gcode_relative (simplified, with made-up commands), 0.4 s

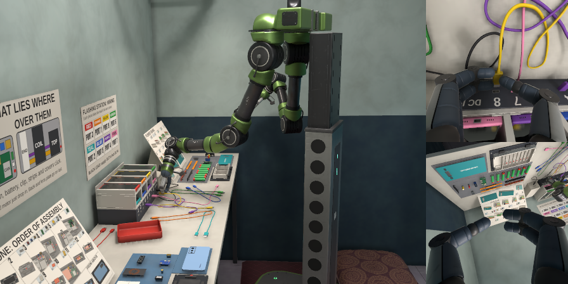R 421 -454 346, 57 46 -68, -40 88 26, 19, tips 0 -19 130, 12 17 131, -12 18 130. L 580 283 37, 17 17 -97, -34 93 11, 7, tips 0 12 129, 12 -12 131, -12 -12 131. Base. Camera -522 1917 735, 44 -87 -23, -89 -45 -3

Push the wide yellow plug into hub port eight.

T1 G91 G1 X0.0 Y0.0 Z0.0 A0.0 B0.0 C0.0 S19.2
T2 G91 G1 X10.3 Y3.9 Z0.1 A-0.3 B0.5 C0.0 S0.0
